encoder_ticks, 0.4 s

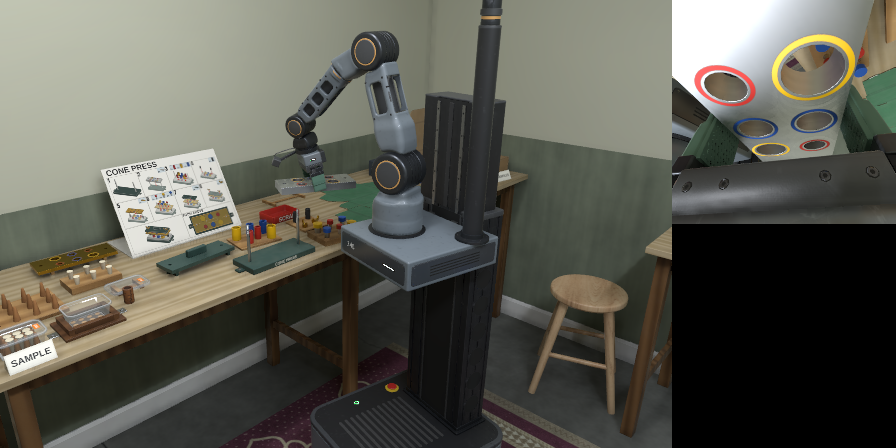R joints 70 9 127 -13 52 -47, 139 -314 239, -21 5 -98, -24 -97 0, 92. Torso joints 547. Base. Camera 973 1133 733, -50 -79 -35, -85 53 -1
2843,2147,3494,1897,2639,1515,92,547,0,0,2048

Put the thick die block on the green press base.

2849,2212,3399,1903,2669,1510,82,548,0,0,2048
